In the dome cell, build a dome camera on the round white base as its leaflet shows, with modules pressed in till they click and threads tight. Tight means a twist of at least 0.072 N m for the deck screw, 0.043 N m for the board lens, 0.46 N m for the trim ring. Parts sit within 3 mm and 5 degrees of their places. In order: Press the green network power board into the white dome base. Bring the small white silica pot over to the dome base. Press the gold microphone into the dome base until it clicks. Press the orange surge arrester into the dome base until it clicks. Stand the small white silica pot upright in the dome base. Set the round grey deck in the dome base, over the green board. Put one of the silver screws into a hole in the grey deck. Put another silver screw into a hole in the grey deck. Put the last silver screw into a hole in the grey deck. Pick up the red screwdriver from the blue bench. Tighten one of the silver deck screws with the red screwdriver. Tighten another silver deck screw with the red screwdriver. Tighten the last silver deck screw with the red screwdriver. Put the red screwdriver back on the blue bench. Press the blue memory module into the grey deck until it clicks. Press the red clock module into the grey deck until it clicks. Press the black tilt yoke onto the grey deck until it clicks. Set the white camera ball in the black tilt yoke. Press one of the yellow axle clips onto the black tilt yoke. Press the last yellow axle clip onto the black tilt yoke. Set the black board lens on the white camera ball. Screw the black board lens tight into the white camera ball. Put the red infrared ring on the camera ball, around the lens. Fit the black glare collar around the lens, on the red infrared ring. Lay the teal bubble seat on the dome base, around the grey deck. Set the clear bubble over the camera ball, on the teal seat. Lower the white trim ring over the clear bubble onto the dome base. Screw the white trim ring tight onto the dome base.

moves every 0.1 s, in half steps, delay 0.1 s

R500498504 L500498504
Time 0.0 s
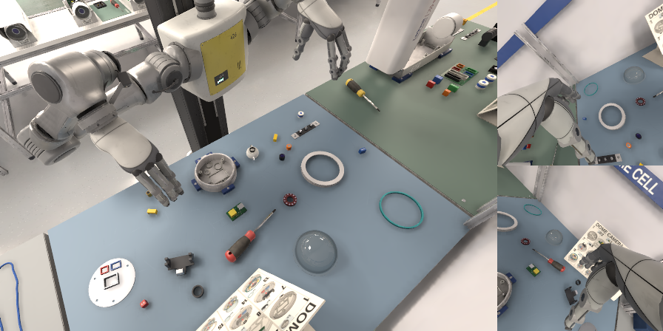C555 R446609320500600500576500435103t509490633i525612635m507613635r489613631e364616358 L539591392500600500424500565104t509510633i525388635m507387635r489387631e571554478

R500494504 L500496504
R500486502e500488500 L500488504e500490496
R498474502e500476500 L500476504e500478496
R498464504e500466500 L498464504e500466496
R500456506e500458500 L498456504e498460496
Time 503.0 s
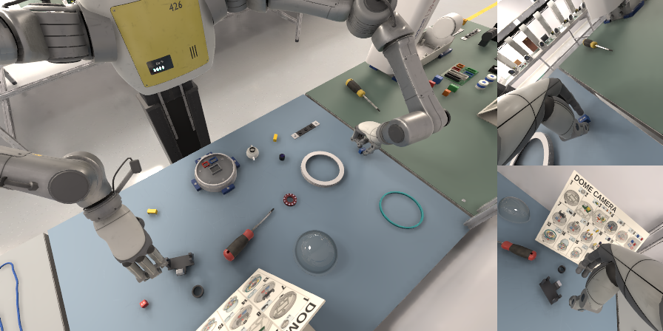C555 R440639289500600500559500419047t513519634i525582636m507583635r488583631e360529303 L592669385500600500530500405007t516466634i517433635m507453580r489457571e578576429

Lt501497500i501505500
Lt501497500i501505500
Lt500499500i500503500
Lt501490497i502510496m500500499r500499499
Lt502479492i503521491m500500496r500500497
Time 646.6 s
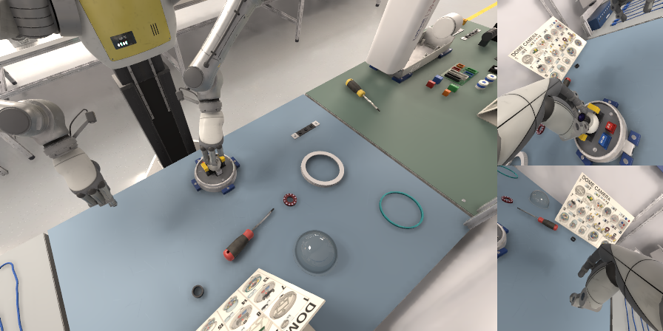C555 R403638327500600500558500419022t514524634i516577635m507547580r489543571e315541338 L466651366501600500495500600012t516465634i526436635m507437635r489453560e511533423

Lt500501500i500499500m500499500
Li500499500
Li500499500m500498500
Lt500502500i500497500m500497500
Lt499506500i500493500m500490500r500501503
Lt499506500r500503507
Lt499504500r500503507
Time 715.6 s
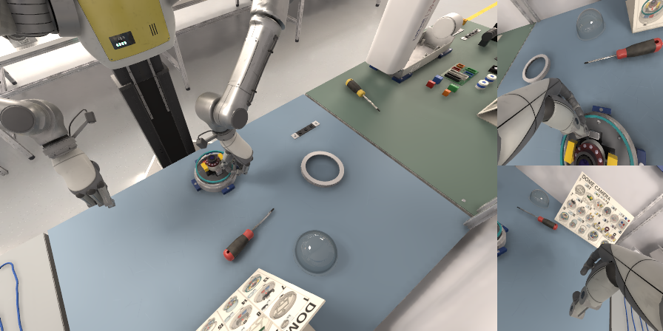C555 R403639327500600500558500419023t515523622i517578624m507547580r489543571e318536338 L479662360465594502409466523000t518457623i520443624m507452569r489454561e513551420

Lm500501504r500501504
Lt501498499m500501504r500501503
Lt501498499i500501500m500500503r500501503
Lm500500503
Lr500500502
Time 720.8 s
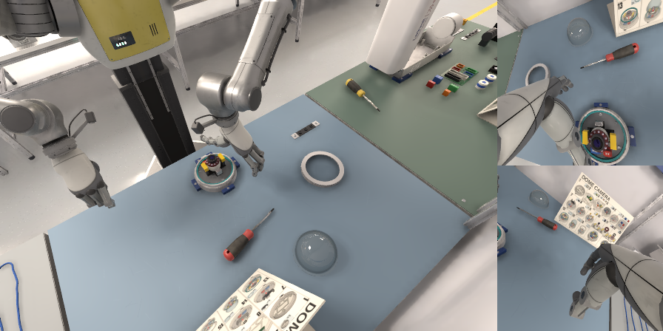C555 R403638326500600500558500419023t515523622i517578624m507547580r489543571e319536336 L478645359458589516417455532104t506539614i525358612m506357612r489357609e518546424

L506504496 B539499501
B538499500
B532500500
B521500500
hold
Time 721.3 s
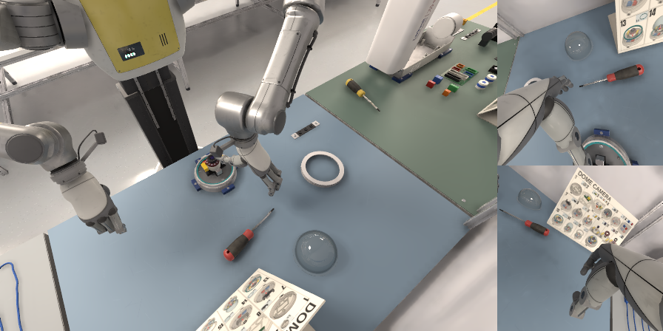C555 R415639309499600501559501419023t515523622i517578624m507547580r489543571e330536321 L490647342457589517417454532104t506539614i525358612m506357612r489357608e529546409

hold
hold
hold
hold
hold
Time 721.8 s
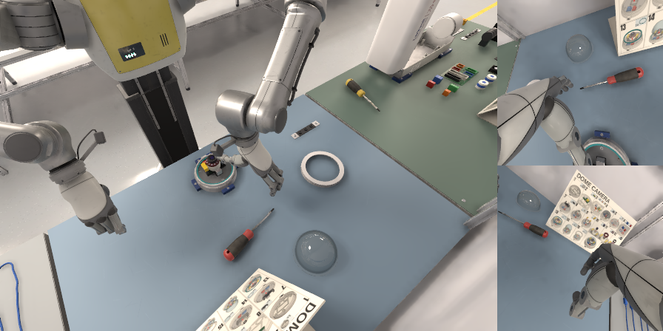C555 R415638309500600500559500419023t515523622i517578624m507547580r489543571e331536320 L490645342458589516417455532104t506539614i525358612m506357612r489357608e530546408

hold
hold
L512490494498504496500i500502501m500501501
L532486480496510492500t500498502i500505505m500505505r500504504
L552488460494518486500t501494505i500508508m500508508r500507507
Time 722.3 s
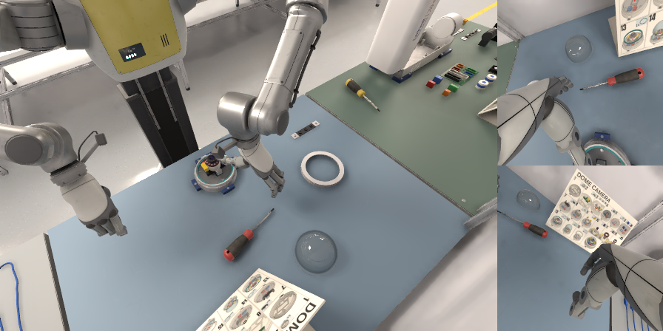C555 R415638309500600500559500419023t515523622i517578624m507547580r489543571e331536320 L492645341459589516417455533104t506539614i525358612m506357612r489357608e530545407

L566492446492524482500t501492508i500510509m500510509r500510510
L576494438490526480500t501489509i500511509m500511509r500511510
L580494436486528480500t501490507i500512509m500511509r500511509
L582496436484528480500t501489505i500508506m500508506r500508506
L582498436484528480500t501491504i500505504m500505504r500506504
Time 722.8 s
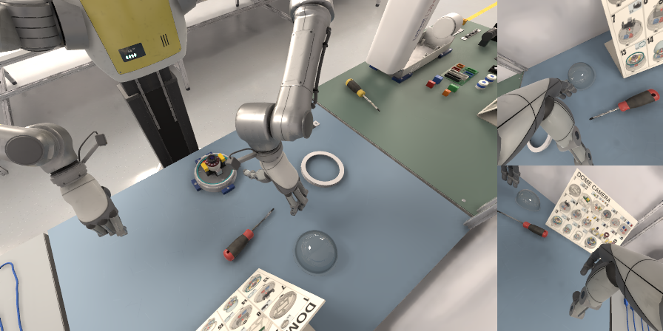C555 R416639308500600500559500419023t515523622i517578624m507547580r489543571e331536320 L512643325478596516421473555104t507526625i525374627m506373627r489372623e528548405

L582500436482528482500t500495503i500502501m500502500r500504503
L578502438482528482500t498492504i500509503m500505501
L572506446482526484500t499508496i500502501m500502501
L562508452484522488500t500504497
L550512464486516490500t500501498
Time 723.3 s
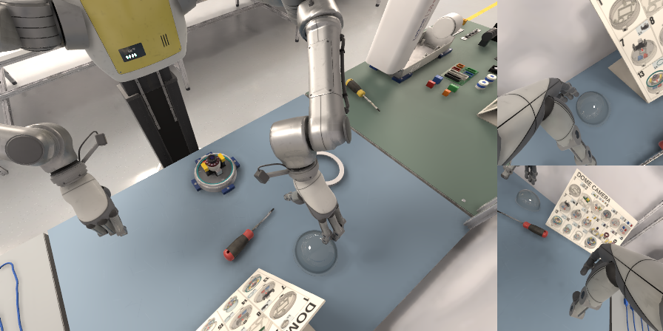C555 R416639308500600500559500419023t515523622i517578624m507547580r489543571e331536320 L531644309494600508434490574104t508518630i524382630m506379629r489378626e528555404

L536514474488512492500t500483504i500505501m500502500
L522516486492508494500t500468506i500514504m500508501
L510514496t500503499i500498500m500500501
L502508500t498512496m500497500
L500502502498500500500i500491497
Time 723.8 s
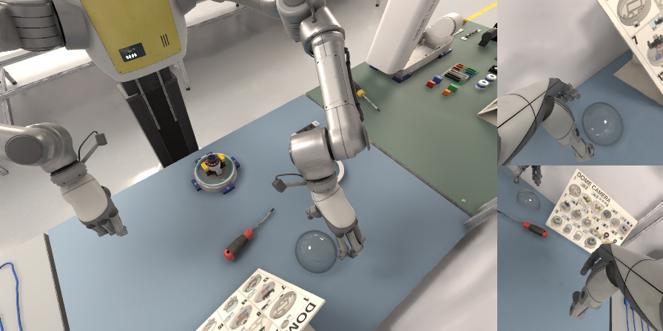C555 R416639309500600500559500419023t515523622i517578624m507547580r489543571e331536320 L540648302500600501441499581104t509508632i525384632m506381631r489378626e528563403

Lt499506498
hold
hold
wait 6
L488512492
L480530480498502500500
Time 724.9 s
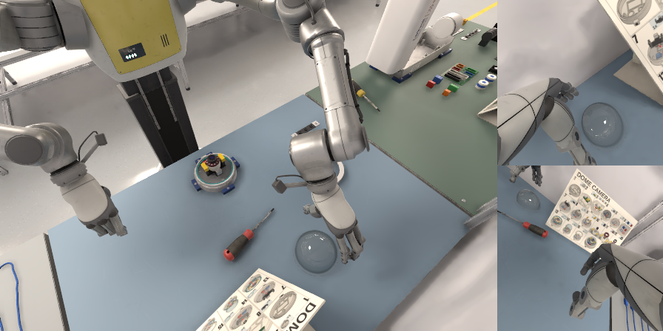C555 R416639309500600500559500419023t515523622i517578624m507547580r489543571e331536320 L540649302500600500441500581104t508519628i525379630m506378630r489378626e528563403

L478552480
L488566488498500500500
L494566496
L498552502
L498536504
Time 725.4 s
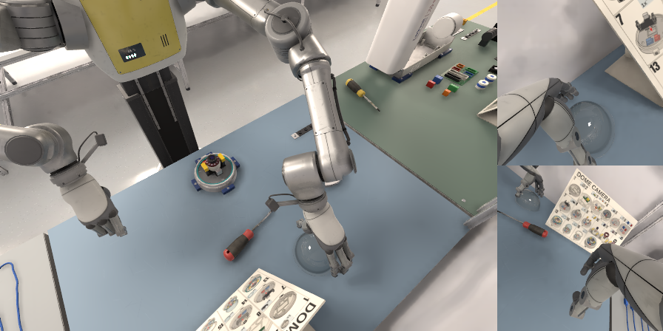C555 R415639308500600500559500419023t515523622i517578624m507547580r489543571e331536320 L536662297500600500442500581104t508519628i525379630m506378630r489378626e521575398

L500522506
L498510504
hold
hold
hold
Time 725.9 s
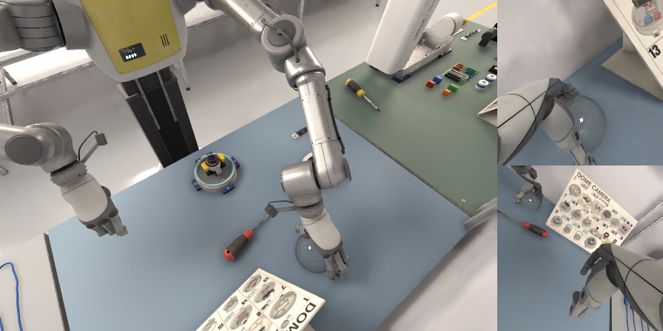C555 R416639309500600500559500419023t515523622i517578624m507547580r489543571e331536320 L536668297500600500442500581104t508519628i525379630m506378630r489378626e519580397

hold
hold
L500496506
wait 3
Lt501495502i500504502m500504502r500505502
Lt501494503i500505503m500505503r500506503
Li500505503m500505503
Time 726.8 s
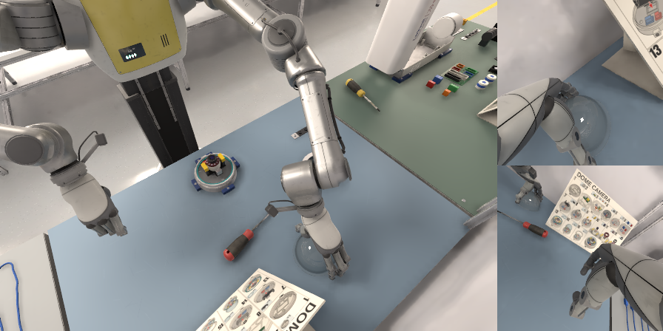C555 R416639309500600500559500419023t515523622i517578624m507547580r489543571e331536320 L536668297500600500442500581104t508519628i525379630m506379630r489379627e519580397

Lt500497502i500504503m500505503r500504503
Lt500498502i500505503m500505503r500504502
Lt500497502i500506503m500505502r500505502
Lt500496502i500507502m500505501r500506501
Lt501494501i500502500m500501500
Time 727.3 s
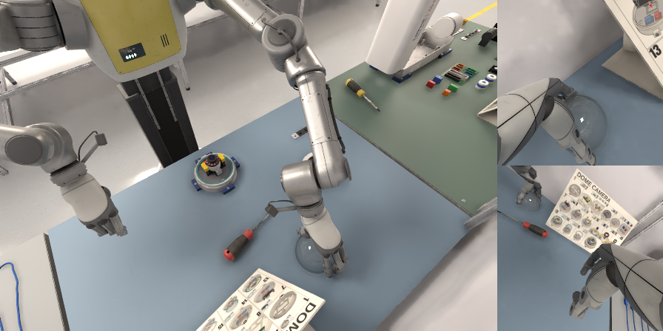C555 R416639309500600500559500419023t515523622i517578624m507547580r489543571e331536320 L536668297500600500442500581104t508513632i525387635m506387635r489387631e519580397

Lt500490503i500502501m500502501r500504500
Lt500482504i500505501m500503500
Lt500476504i500509502m500506500
Lt500477504
Lt500479503m500509501r500504501
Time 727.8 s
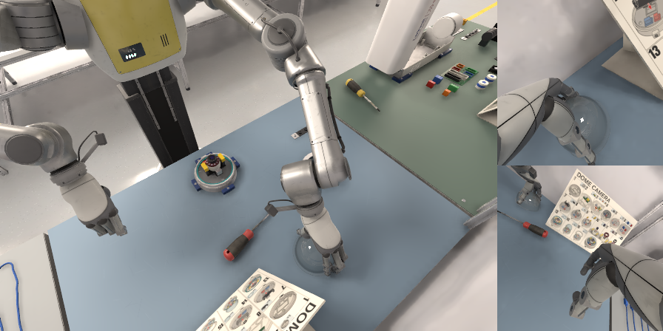C555 R415638309500600500559500419023t515523622i517578624m507547580r489543571e331536320 L536668297500600500442500581103t509507634i525390636m506387635r489391631e519580397

Lt499483502i499509502r500505501
Lt499482503
Lt499482503r500503500
Lt499481503
L500494506t499481503i499507502
L500486506t499481503r500504501
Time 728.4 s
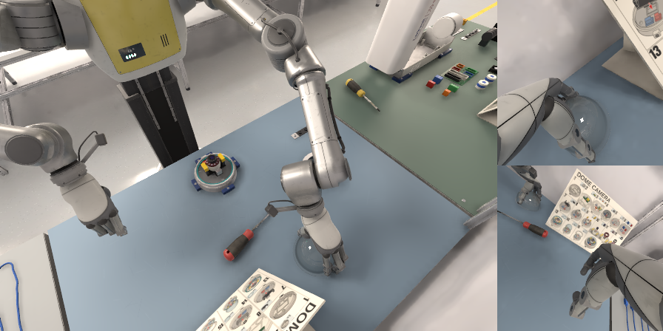C555 R415639309500600500559500419023t515523622i517578624m507547580r489543571e331536320 L536668297500600500442500581102t509508634i525392636m506388635r489393631e519579397

L496472508t498481503
L490458514t498481503i499509502
L476450532500498500500t498481503r500503500e520438508
L460450556500494500500t498481503i499508502m501507501r500502500
L452456572502492500500t498481503
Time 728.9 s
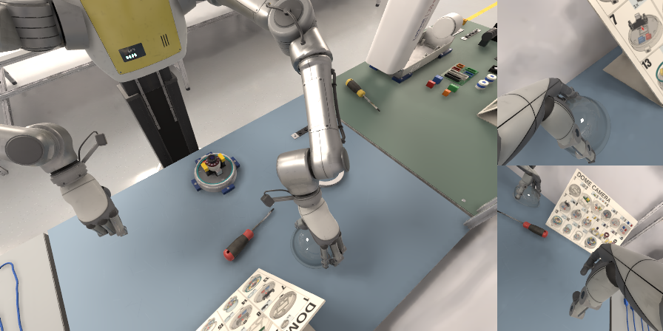C555 R416639308500600500559500419023t515523622i517578624m507547580r489543571e331536320 L533660301500600499441501581102t509509633i525392636m506389635r489393632e523570399

L452464572502492500500t498481503r500503500
L458474562t498481503
L466480552502496502500t498481503
L474486538504496502500t498481503r501502500
L484490526t498481503r501501500
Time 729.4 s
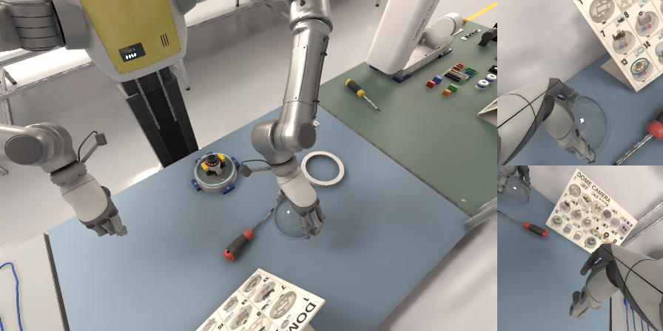C555 R415639309500600500559500419023t515523622i517578624m507547580r489543571e331536320 L522652317500600498436501577103t509509633i525391636m507389636r489394631e528551404

L490496516t498481503
L496498508t497481503r500502501
L498498504t497481503
Lt497481503r500503501
Lt497481503
Lt497481503
Lt497481503i498508502
L500500502t497481503
Lt497481503
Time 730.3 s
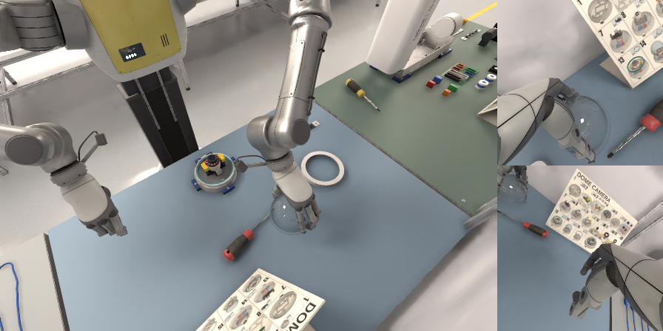C555 R416639309500600500559500419023t515523622i517578624m507547580r489543571e331536319 L521652319500600500436500577103t509509633i525391636m507389636r489393632e528548405

Lt497481503
Lt497481503
Lt497481503
Lt497481503 B499500500
Lt497481503 B490500500
Lt497481503i499508502 B475500500
Lt497481503 B461500500
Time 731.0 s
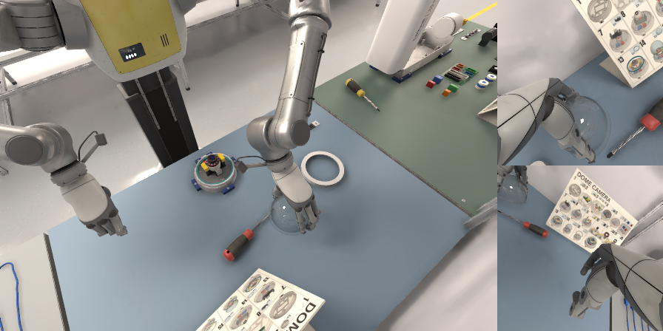C555 R415639309499600501559501419023t515523622i517578624m507547580r489543571e330536321 L520652319500600500436499577103t509509633i525390636m507389636r489394632e527549406

Lt497481503 B455500500
Lt497481503 B457500500
Lt497481503 B468500501
Lt497481503i499507502 B485500501
Lt496481503
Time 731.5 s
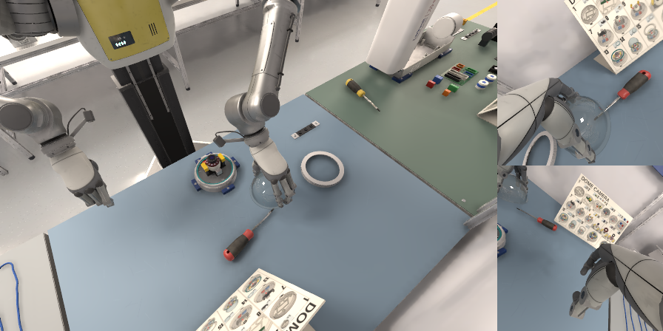C555 R402637328500600500559499419023t515523622i517578624m507547580r489543571e318536337 L507650338500600499436501577103t509509633i525391636m507389636r489394632e515549422

Lt496482503
Lt496482503m500507501
Lt496481503
Lt496481503
Lt496481503
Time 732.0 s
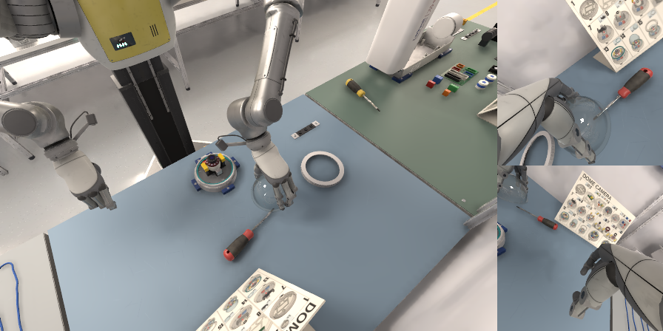C555 R403639326500600500559501419023t515523622i517578624m507547580r489543571e318536337 L508652336500600500436500577103t509509633i525390636m507389636r489394632e515548423

Lt496481503
Lt496481503
Lt496481503
Lt496481503
L498490506t496481503
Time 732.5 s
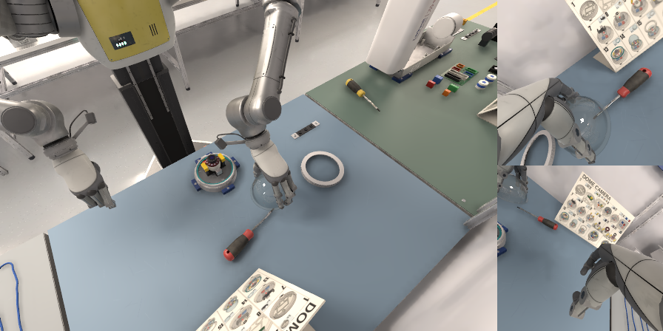C555 R403639326500600500559501419023t515523622i517578624m507547580r489543571e318536337 L508652337500600500436500577103t509509633i525390636m507389636r489394632e515549423

L498484504t496482503r501503500
L494472504t496482503
L486456510t496481503
L468444522500498500500t496481503
L442442540500496500500t496481503
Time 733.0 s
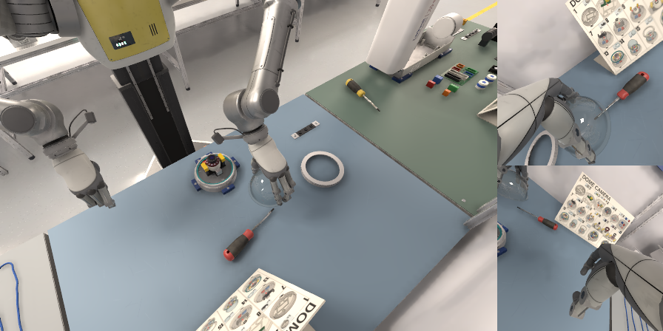C555 R403639327500600500559500419023t515523622i517578624m507547580r489543571e318536337 L506647338500600500436500577103t509509633i525391636m507389636r490394632e515545424

L418452554500496500500t496481503
L406468560502496500500t496481503
L402486562502496500500t496482503
L402496562502496500500t496482503
L410502560502496500500t496482503e462486472
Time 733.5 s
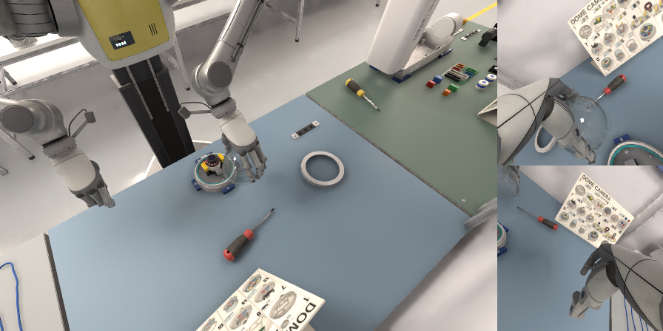C555 R403639327500600500559500419023t515523622i517578624m507547580r489543571e318536337 L486637350500600499433501574103t509509633i525391636m507389636r490394632e511532425

L420504552502496500500t496482503i499507502
L434506544502496500500t496482503
L450506534t496482503
L466508526t496482503
L478510516t496482503
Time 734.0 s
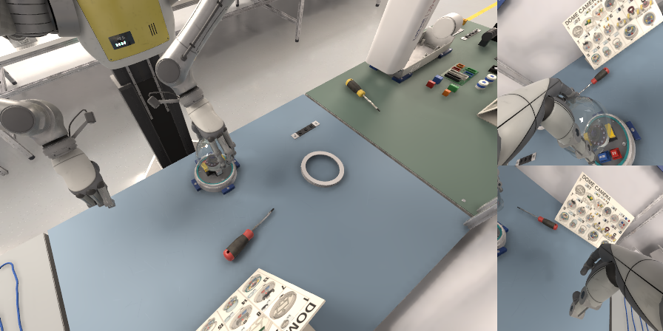C555 R403639327500600500559500419023t515523622i517578624m507547580r489543571e318536337 L467638362500600499431501572103t509509633i525391636m507389636r490394632e502530418

L490508510t496482503i498506502
Lt496482503
Lt496482503
Lt496482503
Lt496482503
L500498502500498500500t496482503
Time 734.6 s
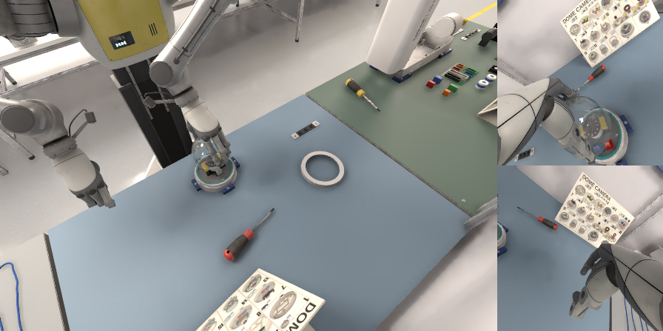C555 R403639327500600500559500419023t515523622i517578624m507547580r489543571e318536337 L464640364500600500431500572104t509509633i525390636m507389636r490394632e501531417

Lt496482503
Lt496482503
L500506502t495482503
L500522500498500502500t495482503
L500542500t495482503
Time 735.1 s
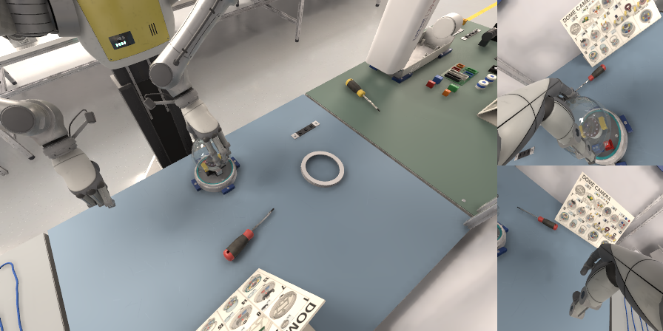C555 R403639327500600500559500419023t515523622i517578624m507547580r489543571e318536337 L464641364500600500430500572104t509510633i525390636m507389636r490394632e501532416

L500556502t495481503
L500558502t495481503r500502501
L500550504t495481503
L500536504t495481503i499506502
L500522504t495482502
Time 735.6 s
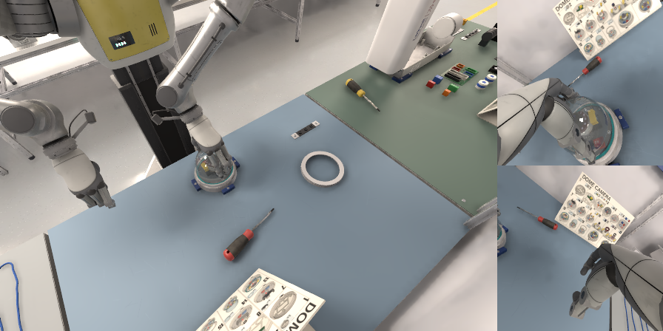C555 R403639327500600500559500419023t515523622i517578624m507547580r489543571e318536337 L464655363499600500430500572104t509510633i525391636m507389636r489394632e500543412

L502516504t495482502
L502514504t495482502
L500510502498494500500t495480503i499508502m500510500
L500504502498484500500t495480503
L502502502500472500500t495480503
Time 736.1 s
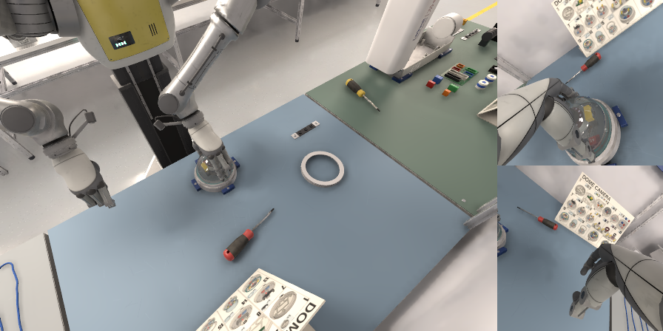C555 R403639327500600500559500419023t515523622i517578624m507547580r489543571e318536337 L464659363499600499428500569102t509509633i525391636m507390636r489394632e500547411

L502502502502466500500t495479503m500509500
L502502502500464500500t495479503i499507501
L502500502500462500500t495479503e484516488
L502500502500464502500t495479503
L502500502500468502500t495480503
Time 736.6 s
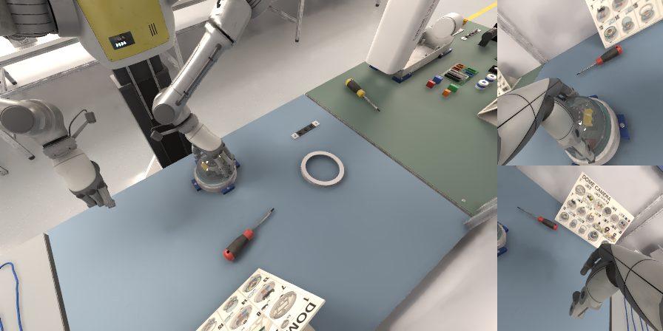C555 R403639327500600500559500419023t515523622i517578624m507547580r489543571e318536337 L464659363500600499410500543102t509509633i525393636m506389636r489394632e496551408

L502500504500478500500t495480503
L500500504500490500500t495481503
Lt495481503
Lt494481503
Lt494481503m501511501r500504501
Lt494481502
Lt494481502
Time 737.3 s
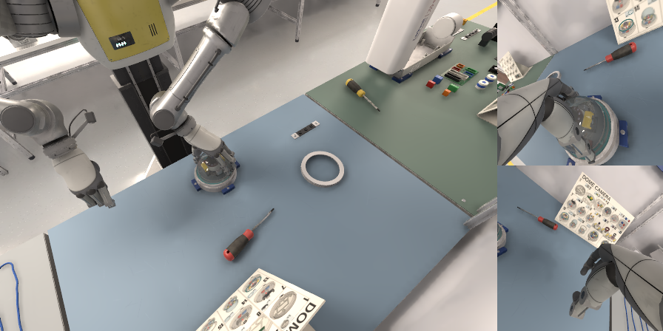C555 R403639327500600500559500419023t515523622i517578624m507547580r489543571e318536337 L465659363499600499405500531102t509509633i525392636m507389636r489393632e495553407

Lt497491502i500503501m500505501r500502500
Lt500501500i500499500m499500500r500499500
Lm500499500
L500500504t500500499i500499500r500499500
Lm500499500r500499500
Lt500501499i500499500m500499499r500498500
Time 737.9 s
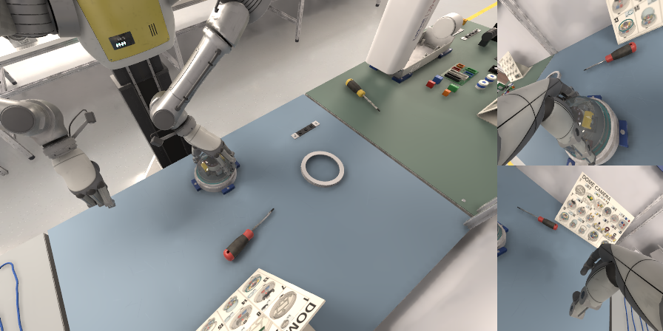C555 R403639327500600500559500419023t515523622i517578624m507547580r489543571e318536337 L465660363499600499405500531104t509510633i525389635m506387635r489392632e495553407

Lt499506497i499496498m500495497r500495499
Lt499509495i499490494m500493495r500489495
Lt499506496i499488492r500490495
Lt500503498r500493496
Li501497499
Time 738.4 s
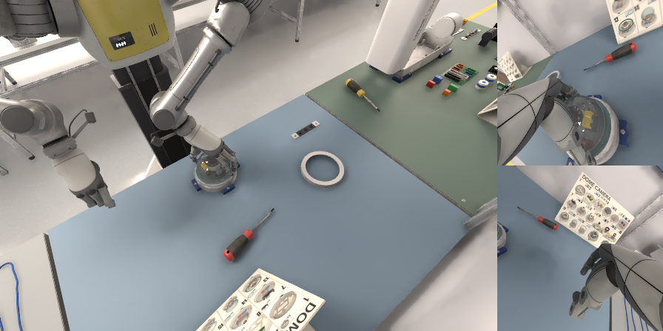C555 R403639327500600500559500419023t515523622i517578624m507547580r489543571e318536337 L464660363499600499405500531104t508518628i524381631m506381631r489382628e495553407

Lt500501500i501501501m500498500r500498499
hold
hold
hold
L500488502
L500474502
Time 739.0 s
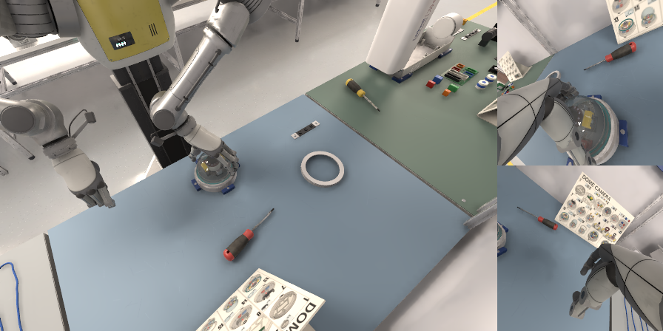C555 R403639327500600500559500419023t515523622i517578624m507547580r489543571e318536337 L464660363499600499405499531104t508519628i525379629m506378631r489379626e495553407

L500454502
L500436504
L500428504
L500430502
L500442502
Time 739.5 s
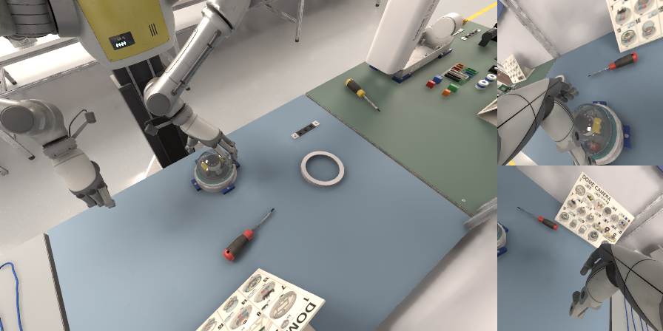C555 R403639327500600500559500419023t515523622i517578624m507547580r489543571e318536337 L464647363499600499405500531104t508519628i525379629m506378631r489378626e496544410

L500456502
L500476502
hold
hold
hold
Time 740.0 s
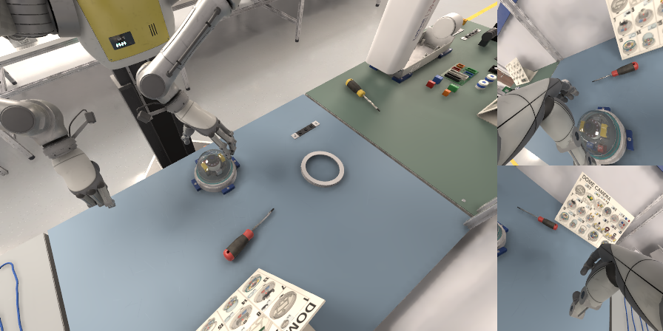C555 R403639327500600500559500419023t515523622i517578624m507547580r489543571e318536337 L464638363499600499405499531104t508519628i525379629m506378631r489378626e497537412

hold
Li499500501m500501500
Lt500498501i497502502m499520500r499509502
Lt500495504i494506504m499553488r498542499
Lt501491505i493508504m500566465r499569476
Lt501491504i494508503m501551453r501564450
Lt501495502m501523467r500535449
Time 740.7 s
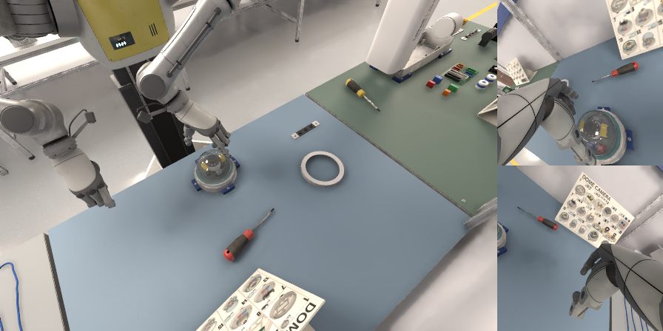C555 R403639327500600500559500419023t515523622i517578624m507547580r489543571e318536337 L464638363499600499405499531085t508513632i518385633m505440608r489436615e497538412

Lr501510473
Lm500501493r501501493
Lr501500495
hold
Lr500500496
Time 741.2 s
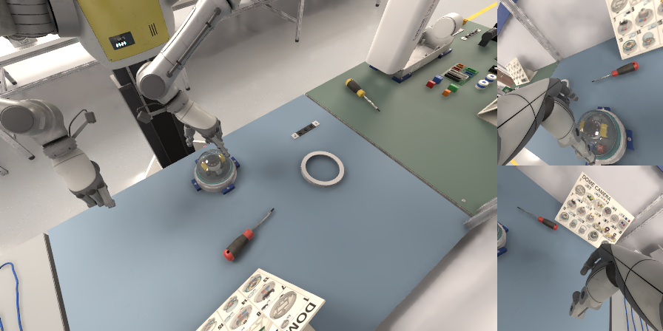C555 R403639327500600500559500419023t515523622i517578624m507547580r489543571e318536337 L464638363499600499405499531074t509510633i516388634m506453581r489456573e497538412

hold
L508498504500498500500t501496501i500506501
L526500506500498502500t501492501i500510501
L552504508500498504500t502490501i500512501
L580508508502498506500t502490500i500510500
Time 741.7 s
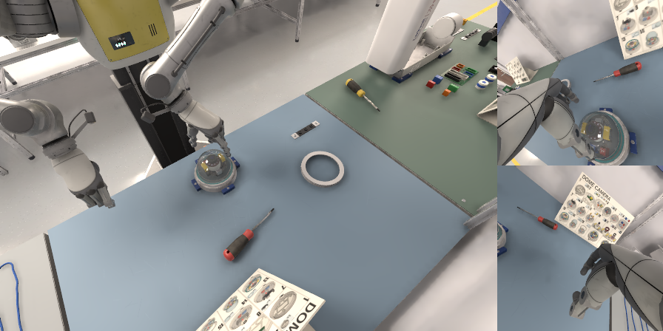C555 R403639327500600500559500419023t515523622i517578624m507547580r489543571e318536337 L470639364498600500405498530061t510502634i516398636m506453580r489457571e502538415

L602510510502496508500t502491500i500510497
L616510512502494510500t502491497i500510493
L622510512502494510500t502490494i500510491
L622510512502494508500t502490491i500510491
L620512512502496508500t503490490i501510494e552514558
